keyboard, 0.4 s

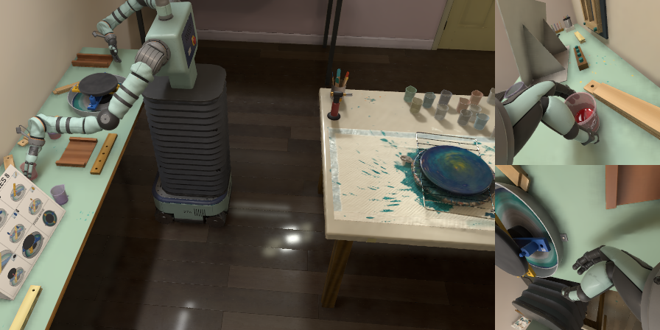R -716 1268 2111, 50 -4 -87, 4 100 -2, 37, tips 12 14 105, 18 64 105, 3 64 105. L -937 1330 1308, -40 91 -3, -17 -4 98, 68, tips 12 1 104, 18 -80 105, 3 -80 105. Base. Camera 1376, 0 71 71, 100 0 0

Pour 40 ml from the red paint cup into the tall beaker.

L> d9 r25 w1 z12 thumb 0 6 0 index 0 -6 0 middle 0 -6 0
